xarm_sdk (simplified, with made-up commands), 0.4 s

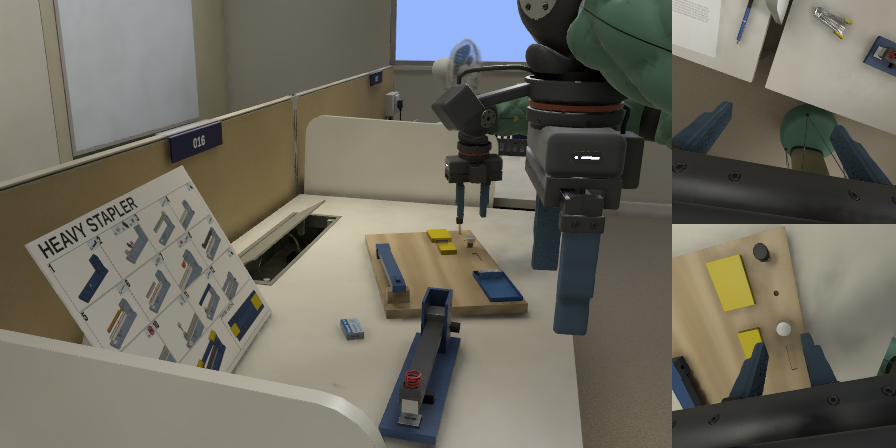R 609 -525 107, -2 -7 -100, -98 -21 4, 37. L 588 370 311, 0 0 -100, 0 -100 0, 110. Camera 678 847 500, 16 -94 -30, -99 -16 0
right.set_servo_cartesian([609.3, -525.2, 107.3, 177.9, -3.6, -78.0])
right.set_gripper_position(290)
left.set_servo_cartesian([588.3, 369.8, 310.5, -179.9, 0.1, 0.0])
left.set_gripper_position(850)

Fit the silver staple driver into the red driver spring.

right.set_servo_cartesian([608.4, -530.8, 96.7, 177.8, -3.7, -77.5])
left.set_servo_cartesian([588.7, 369.8, 310.3, -179.9, 0.1, 0.0])
